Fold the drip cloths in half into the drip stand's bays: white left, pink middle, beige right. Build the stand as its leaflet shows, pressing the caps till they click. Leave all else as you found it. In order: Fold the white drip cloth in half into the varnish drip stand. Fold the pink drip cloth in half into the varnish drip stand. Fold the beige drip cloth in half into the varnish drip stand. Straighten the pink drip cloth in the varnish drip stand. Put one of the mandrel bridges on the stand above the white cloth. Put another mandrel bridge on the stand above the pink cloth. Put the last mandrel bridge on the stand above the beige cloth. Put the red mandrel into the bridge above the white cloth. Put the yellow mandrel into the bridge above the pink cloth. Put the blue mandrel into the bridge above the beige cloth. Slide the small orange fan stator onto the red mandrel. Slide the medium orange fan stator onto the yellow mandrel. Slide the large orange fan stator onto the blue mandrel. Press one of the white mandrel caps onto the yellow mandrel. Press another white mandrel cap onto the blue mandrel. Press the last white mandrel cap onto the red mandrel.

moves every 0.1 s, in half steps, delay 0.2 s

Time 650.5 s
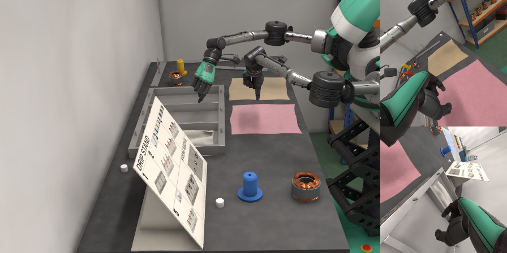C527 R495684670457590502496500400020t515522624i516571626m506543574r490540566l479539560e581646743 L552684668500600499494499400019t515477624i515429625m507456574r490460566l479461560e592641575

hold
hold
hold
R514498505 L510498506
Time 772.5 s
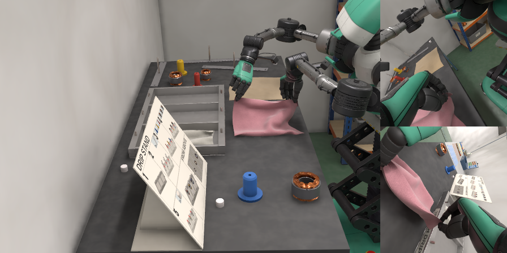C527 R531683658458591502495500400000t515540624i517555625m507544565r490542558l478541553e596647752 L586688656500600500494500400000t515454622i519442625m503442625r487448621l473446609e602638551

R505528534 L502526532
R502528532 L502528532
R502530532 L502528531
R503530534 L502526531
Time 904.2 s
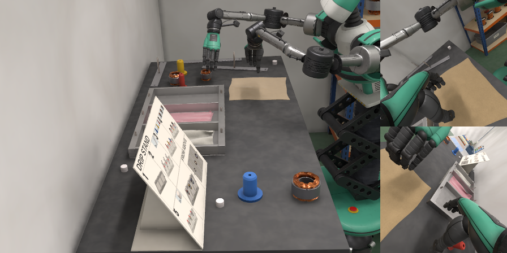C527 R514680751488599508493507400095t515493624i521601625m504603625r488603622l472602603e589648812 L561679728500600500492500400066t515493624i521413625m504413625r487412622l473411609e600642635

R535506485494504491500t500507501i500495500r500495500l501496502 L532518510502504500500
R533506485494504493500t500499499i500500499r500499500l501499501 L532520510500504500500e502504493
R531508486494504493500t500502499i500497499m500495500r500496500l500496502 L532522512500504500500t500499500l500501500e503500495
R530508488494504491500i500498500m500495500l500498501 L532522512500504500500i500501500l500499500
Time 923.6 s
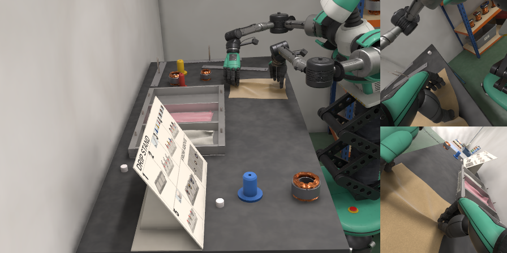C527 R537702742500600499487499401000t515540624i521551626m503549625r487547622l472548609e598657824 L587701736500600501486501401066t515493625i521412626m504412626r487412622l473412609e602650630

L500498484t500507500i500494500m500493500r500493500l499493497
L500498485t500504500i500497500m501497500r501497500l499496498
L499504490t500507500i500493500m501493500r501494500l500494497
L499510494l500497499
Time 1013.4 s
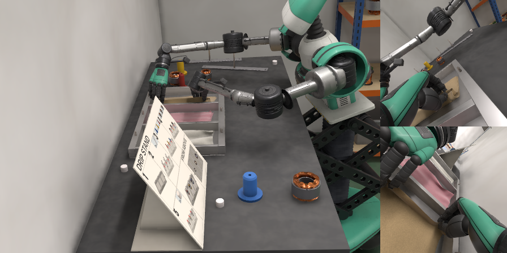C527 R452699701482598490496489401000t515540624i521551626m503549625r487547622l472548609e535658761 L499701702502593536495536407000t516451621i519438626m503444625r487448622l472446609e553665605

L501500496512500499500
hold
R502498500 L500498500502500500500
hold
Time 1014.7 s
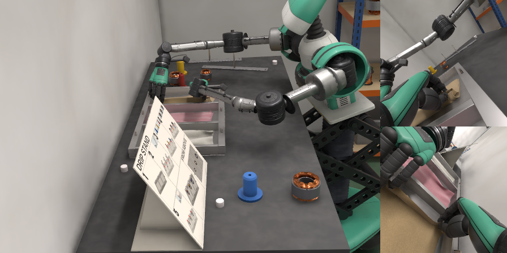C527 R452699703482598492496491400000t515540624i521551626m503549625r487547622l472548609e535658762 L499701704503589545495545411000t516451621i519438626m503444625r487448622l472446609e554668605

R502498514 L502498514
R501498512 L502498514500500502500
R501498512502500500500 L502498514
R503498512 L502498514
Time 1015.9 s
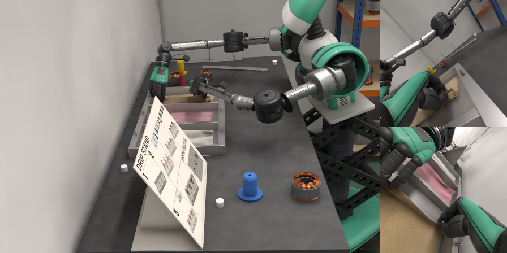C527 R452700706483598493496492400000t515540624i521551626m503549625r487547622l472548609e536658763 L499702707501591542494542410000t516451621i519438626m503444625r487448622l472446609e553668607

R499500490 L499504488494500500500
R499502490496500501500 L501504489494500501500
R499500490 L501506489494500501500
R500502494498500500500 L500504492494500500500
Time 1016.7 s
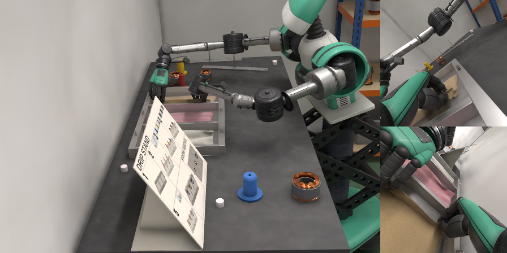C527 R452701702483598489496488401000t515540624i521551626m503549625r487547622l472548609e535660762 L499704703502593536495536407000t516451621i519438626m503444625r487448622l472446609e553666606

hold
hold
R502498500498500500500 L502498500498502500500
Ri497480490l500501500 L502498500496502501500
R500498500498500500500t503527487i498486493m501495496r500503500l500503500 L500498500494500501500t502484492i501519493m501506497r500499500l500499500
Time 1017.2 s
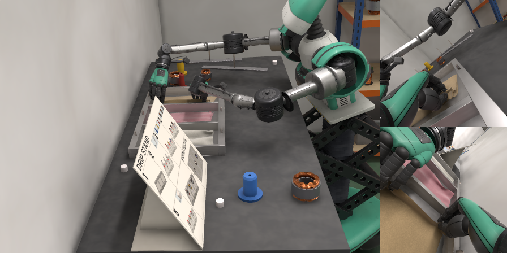C527 R452700702483598489496488401000t515540624i521551626m503549625r487547622l472548609e536660762 L499704703502593536494536407000t516451621i519438626m503444625r487448622l472446609e553666606

R500498500498500500500t501512496i499495498m501500499r500505500l500505500 L500498498494500501500t500501500i501510497m501501499r500496500l500495500
R502498500498500500500t500497500i500506500m501508500r500510500l499512501 L500496498492500500500t499512503i501504499m501498500r500493500l500493500
R502498501496502501500t501498500i501502499m501504500r500506500l500505500 L501498498492500500500t498514503e494480501
R500498502496500499500t501493500i500507499m501508500r500507500l501506499 L501498498492500500500t498515503i500500499m500495500r500495500l500495500
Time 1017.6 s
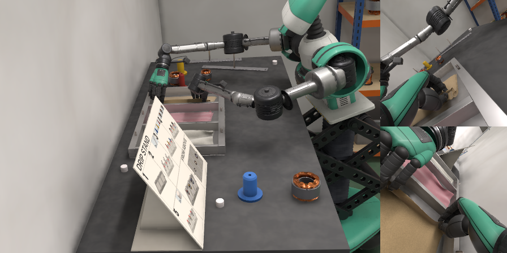C527 R452700702482598488496487401000t514540624i521553626m503552625r487550622l472552609e536660762 L498704702501595532494532405000t517453621i521439626m504444625r487445622l473443609e553665606

R500500500496500499500t500496500i500503499m500503500r500503500l501502499 L500496498492500500500i500499499m500497500r500498500l500498500
R500498498496500501500t500495500i500505500m500505500r500505500l500505500 L500494498492500502500t500505500i500496500m500496500r500496500l500496500
R502500500496500501500r500504500l500504500 L501496498494500501500t501501499
Rt500497500 L502496500494500500500t501500500i500497501m500498500r500497500l500497500
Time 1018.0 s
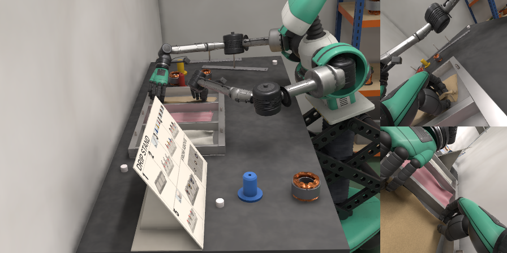C527 R452700702482597485495484401008t515535624i521558625m504559625r487558622l473560609e536661763 L498703702501597526494526404014t514469625i521440625m504439625r487440622l473438609e552661607

R500498500l500502500 L500498500
Ri500501500 L500500500498500500500i500499500m500499500
hold
hold
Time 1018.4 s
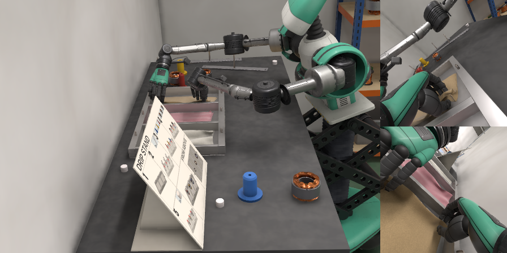C527 R452700702482597483495482402014t515532624i521561625m504561625r487562622l473564609e536661763 L498703701501597522494522403018t515469625i521437626m504437625r487436622l473434609e551659607

L500498500
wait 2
R501498496498500500500 L501498498496500501500
R500496492496500499500 L500494494494500500500
R499494490496500499500 L500492492490500501500
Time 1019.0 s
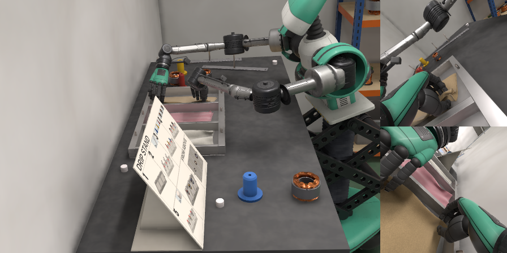C527 R452700702482597483495482402014t515532624i521561625m504561625r487562622l473564609e536661763 L498703701501598522494522403018t515469625i521437625m504437625r487436622l472434609e551659607

R499494488496500501500 L499490490486498502500
R499492488 L499486490486498502500
R501490489500500500500e497490495 L499486490490500501500
R502486491502500500500e497484495 L500484492492500500500t499502500
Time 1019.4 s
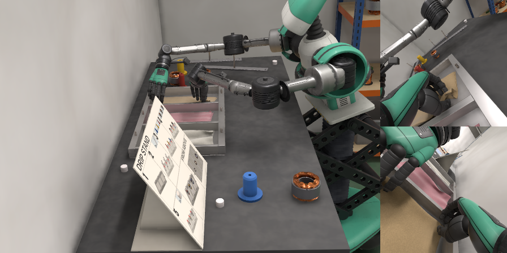C527 R452699699482596480495479402014t515532624i521561625m504561625r487562622l473564609e536662762 L498701699500599514494514401017t515468624i521437625m504437625r487436622l472434609e551656608

R500484494504500499500 L500484494494500500500t499502500
R501486496504500499500 L501482496494500500500
R501484498504500501500 L501484498
R503484497504500501500 L502482500496500501500
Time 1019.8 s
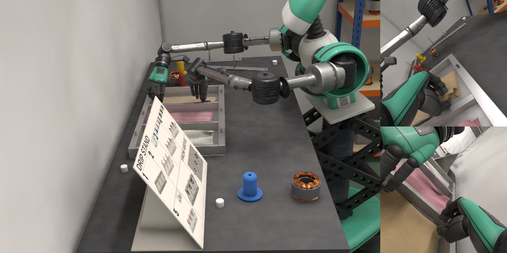C527 R452696698483597482495481402014t515532624i521561625m504561625r487562622l473564609e535659761 L498698697500600507494507400018t515470625i521437625m504437625r487436622l472434609e551651609

R504482499506500499500 L502482500496500501500
R504482499506500499500 L502482500
R504482499504500501500 L501482498498500500500
R504484499504500501500 L501482498496500501500
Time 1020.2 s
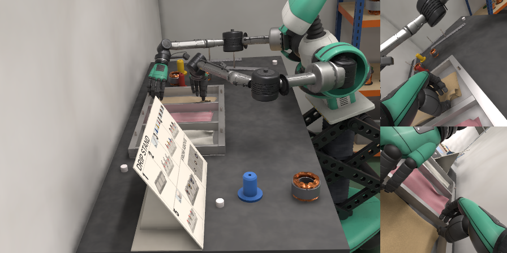C527 R452693698483597486495485401014t515532624i521561625m504561625r487562622l473564609e535657761 L498695697500600505494505400019t515470625i521437625m504437625r487436622l472434609e550649609

R502482501504500501500 L502482500
R504482499504500499500 L502482501498500499500
R504482499504500499500 L502484501498500499500
R504486499504500499500 L502488500498500500500
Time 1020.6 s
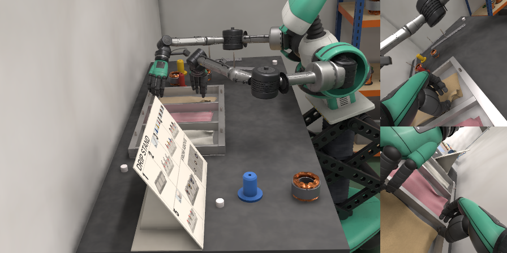C527 R453689698482598489495488401014t515532624i521561625m504561625r487562622l473564609e535655761 L498691696499600503494503400019t515470625i521437625m504437625r487436622l472434609e550647610

R502490500 L502490500498500500500
R502494500
hold
hold
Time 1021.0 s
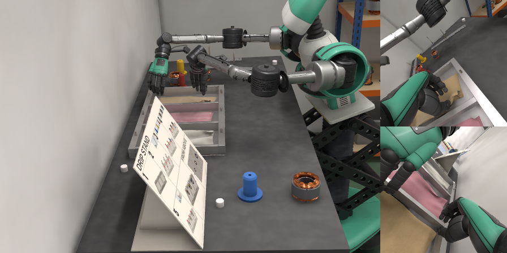C527 R453687697483598491495490401014t515532624i521561625m504561625r487562622l473564609e535653760 L499688696499600502494501400019t515470625i521437625m504437625r487436622l472434609e550645610

hold
R500498500 L502502501t500499500i500501500m500501500r500501500l500501500e500492500
L503504503t500496500i500503500m500503500r500503500l500503500
L504506507t501496499i500502500m500501500
L504510509t501492498i500504499m500502499r500504500l500504500
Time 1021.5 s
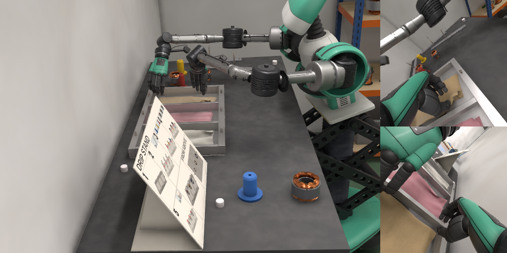C527 R453687698483598491495490401014t515532624i521561625m504561625r487562622l473564609e535653760 L499689697500600501494501400018t515470625i521437625m504437625r487436622l472434609e550645610

L504512509t500499500i500501500m500501500
L504512507t500498500i500502500m500501500r500504500l500504500
L504512507t500502501l500502500
L503512505498500500500t500497500i500505500m500504500r500505500l500505500
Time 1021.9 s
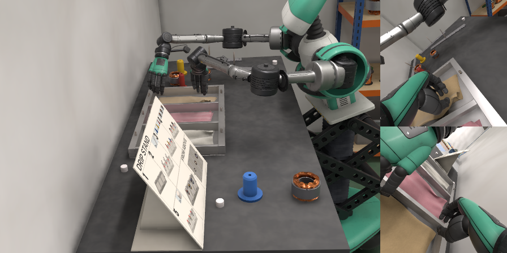C527 R453686698483598491495490401014t515532624i521561625m504561625r487562622l473564609e535653760 L499691698500600501494501400010t515465624i521440625m504439625r487441622l472439609e550646611

L501512506r500506500l500505500
L501514506t500496500i500505500m500505500l500505500
L503514505t500497500i500505500m500505500l500503500
L503512503t500497500i500505500m500505500
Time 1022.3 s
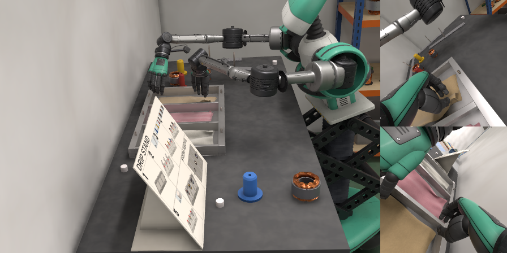C527 R453686698483598491495490401014t515532624i521561625m504561625r487562622l473564609e535653760 L500693700500600501494500400005t515463624i521444625m504442625r487446622l472444609e550646612

L503512503t500496500m500505500
L503514503t500499500m500501500
L502516501t500494498i500504498m500501499
L500514500t501491497i500508497m500502499r500504500l500502500
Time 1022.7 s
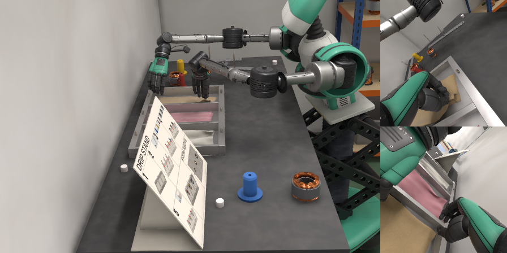C527 R453686698483598491495490401014t515532624i521561625m504561625r487562622l473564609e535653760 L501697701499600501494501400000t515460624i521448626m504449625r487449622l472447609e550648612

L499512496t501491497l500504500
L500512494
L502512491
L499512490
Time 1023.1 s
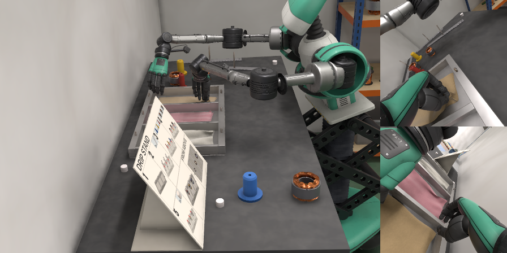C527 R453687698483598491495490401014t515532624i521561625m504561625r487562622l473564609e535653760 L501700700499600501494501400000t515458624i522450626m504450625r487452622l472449609e550650612

L499512490
L500510492
L500508494
L500506494
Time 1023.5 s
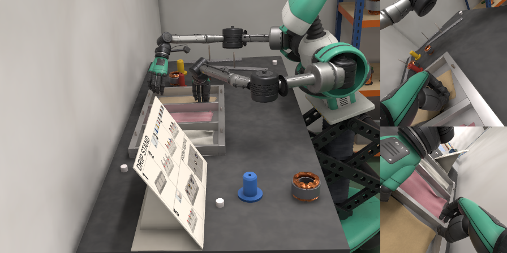C527 R453686698483598491495490401014t515532624i521561625m504561625r487562622l473564609e535653760 L500702698499600501494501400000t515458624i522450626m504450625r487453622l472451609e550651611

hold
hold
hold
hold
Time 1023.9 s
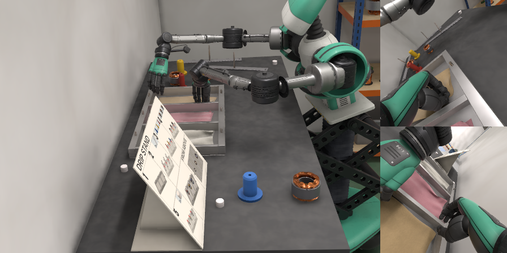C527 R453686698483598491495490401014t515532624i521561625m504561625r487562622l473564609e535653760 L500704697499600501494501400000t515458624i522450625m504450625r487453622l472451609e550652610

L500500500
L500502500
hold
L502502500
hold
L500504500
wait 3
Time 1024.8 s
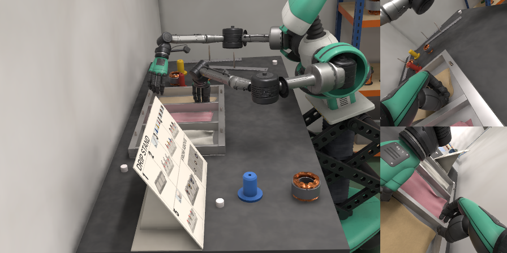C527 R453686698483598491495490401014t515532624i521561625m504561625r487562622l473564609e535653760 L500704697499600501494501400000t514457624i522450625m504450624r487453622l472451609e550652610

hold
hold
L500504500
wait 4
L500496500
L500488500
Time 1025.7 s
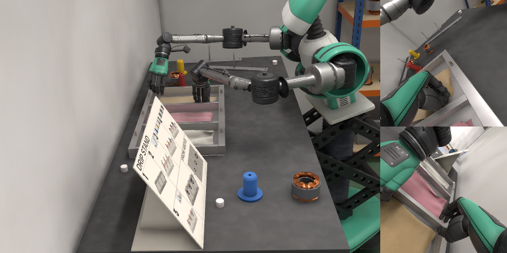C527 R453686698483598491495490401014t515532624i521561625m504561625r487562622l473564609e535653760 L500704697499600501494501400000t514457624i522450625m504450624r487453622l472451609e550652610

L500478500
L502468500
L502464500
L502464500
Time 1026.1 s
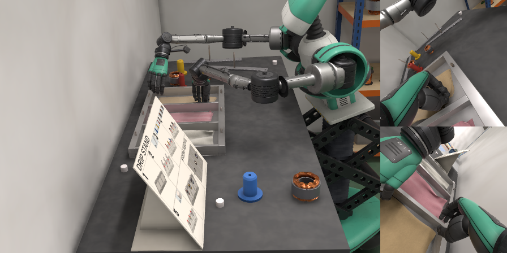C527 R453687698483598491495490401014t515532624i521561625m504561625r487562622l473564609e535653760 L500700697499600501494501400000t514457624i522450625m504450625r487453622l472451609e550651610

L503466497500502500500
L505466497
L505466495i498504498r500496500l500496500e503480495
L507466494e504478493
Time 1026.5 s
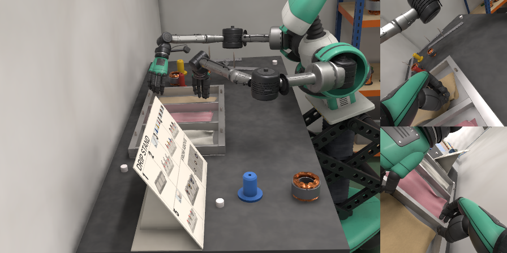C527 R453686698483598491495490401014t515532624i521561625m504561625r487562622l473564609e535653760 L501694697499600501493501400000t514457624i522450625m504450625r487453622l472451609e550648609

L506468492i499505498r500497500l500497500
L506468492t501498499i500503499m500499500
L507474494m500499500
L505482495m500501500
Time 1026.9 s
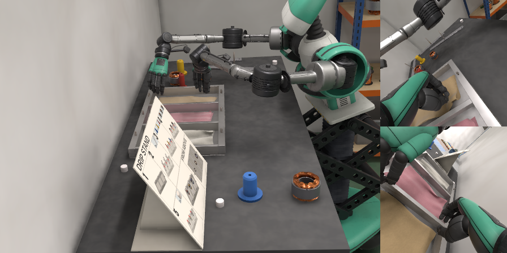C527 R453686698483598491495490401014t515532624i521561625m504561625r487562622l473564609e535653760 L502687695499600501493501400000t514457623i521449626m504450625r487449622l472447609e551645608

L503490497m500501500
Li500503499
hold
hold
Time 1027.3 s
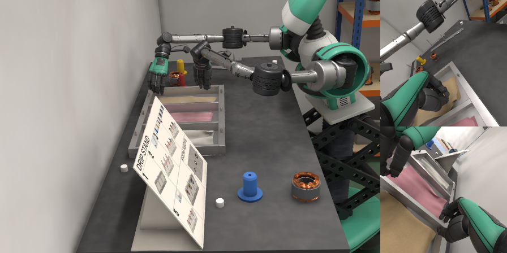C527 R453686698483598491495490401014t515532624i521561625m504561625r487562622l473564609e535653760 L503684695499600501493501400000t514458623i522449626m504450625r487449622l472447609e552643607

R503492512502506500500 L495498497
R506482523501514498500t500499500i500501500m500501500r500501500l500501500 L490498494500498502500
R507472537501522496500 L485498489501498504500
R509466545502528493500t500498500i500502500m500502500r500502500l500502500e521478548 L482496486501498506500
R509464549502532493500l500501500 L480496485500496506500
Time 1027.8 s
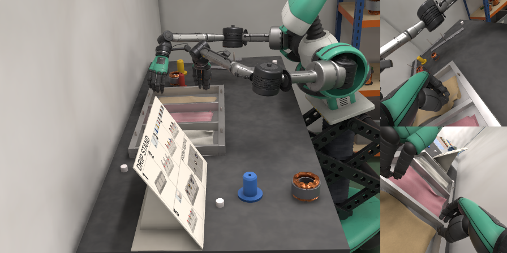C527 R454684701483598493488491401015t515532624i521562625m504562625r487562622l472565609e536652766 L501683694498600501494501400000t514458623i522449626m504450625r487449622l472447609e552643607

R507466552502532493500m500502500l500501500 L478496485500496506500
R506472554502532493500m500501500r500501500 L475498484501498506500
R504476555502532493500t500499500i500501500m500501500r500501500l500501500 L475500484501498506500
R503480553502532493500 L475500484500496506500
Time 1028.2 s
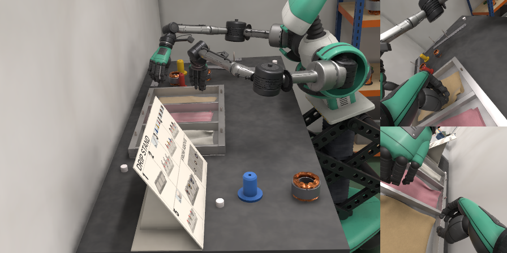C527 R455678711487599498468494406018t515530624i521563625m504563625r487564622l472566609e540648773 L497683691495600501496501400000t514458623i522449626m504450625r487449622l472447609e552643606

R506484554501532496500m500501500r500501500l500501500 L475498482500496506500e501494498
R504486555499532496500l500501500 L475498482500498506500e503494497
R500488558497532497500t500499500i500501500m500501500r500501500l500501500 L474500480500498506500
R498488558497532497500 L472504480500498508500
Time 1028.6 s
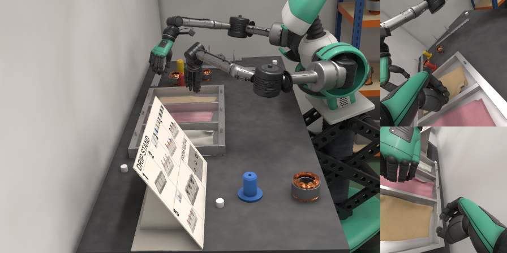C527 R456673724491600502443497418020t515529624i521564625m504565625r487565622l472567609e545646783 L490683687490599501498501400000t514458623i522449626m504450625r487449622l472447609e552643605

R496490559499532496500t500499500l500501500 L472504480500496508500
R496490557499532496500e520488522 L472502480500496508500
R495490559500532498500t500499500i500501500m500501500r500501500l500501500 L470502479500498506500
R495490559498534499500 L470504479500498506500
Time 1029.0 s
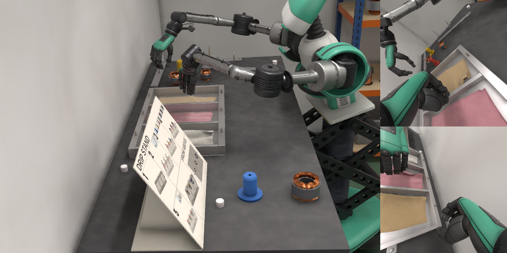C527 R456671735494600502427497432022t515529624i521565625m504565625r487566622l472568609e549645787 L485684683485599501500501400000t514458623i522449626m504450625r487449622l472447609e552644605

R493494560497532497500t500499500l500501500 L470506481500498508500
R493494560499532496500 L470506481500498508500t501498499
R491494560499532496500t500499500i500501500m500501500r500501500 L470506479500496508500
R491494560498532499500 L470506481500496508500
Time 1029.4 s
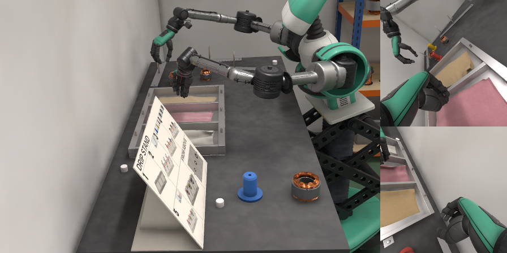C527 R454670748496600502412498452023t515528624i521566625m504566625r487567622l472569609e552644791 L478684679480598501502501400000t514458623i522449626m504450625r487449622l472447609e552645605

R493496560498532499500l500501500 L471506483500498508500e496498507
R493498562500534498500 L471506485500498506500
R493500562500534498500t501499500i500501500m500501500r500501500 L471506485498496509500
R491502560500532498500 L471510485498496509500
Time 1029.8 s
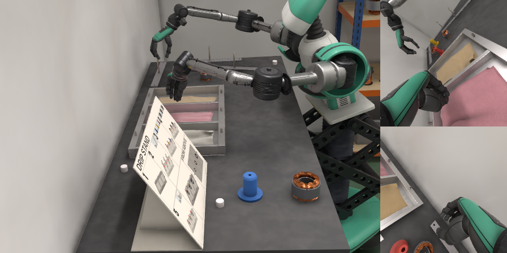C527 R452669763499600500403499477025t514527624i521567625m504567625r487568622l472569609e555643793 L470686674474597500504501400000t514458623i522449626m504450625r487449622l472447609e552646607

R491502560500532500500l500501500e500492502 L471510485500496508500
R490504558500532500500e502492501 L472510487500498508500
R491504560500532500500t500499500e502494500 L472512487498498509500
R490508558502532500500 L472514489498496509500
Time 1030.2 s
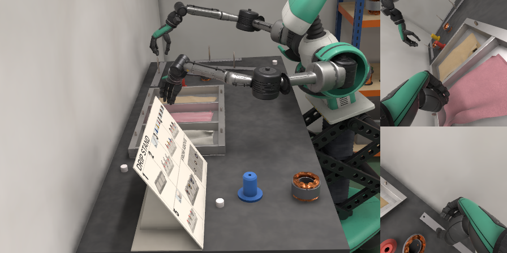C527 R450669776500600500400500502027t515526624i521568625m504568625r487569622l472570609e555642794 L464688671468595499507501400000t514458623i522449626m504450625r487449622l472447609e551648608

R489506561502534500500i500501500m500501500r500501500l500501500 L472514489500496508500
R487512561500534500500 L472516487500496508500
R487512561500532502500t500499500 L470516487498496509500
R486514559502532501500 L471516491498498509500
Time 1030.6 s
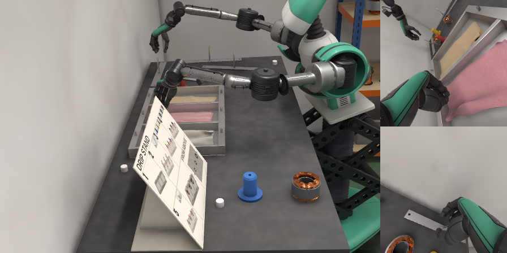C527 R448671789500600500404500527028t515525624i521568625m504569625r487569622l472571609e554642792 L457691668463593498509501400000t514458623i522449626m504450625r487449622l472447609e550650611

R488514559502532500500 L473516490500498508500
R490512548500526500500 L479514491500498506500
R492508535500518500500 L484510494499498504500
R496502517500510500500
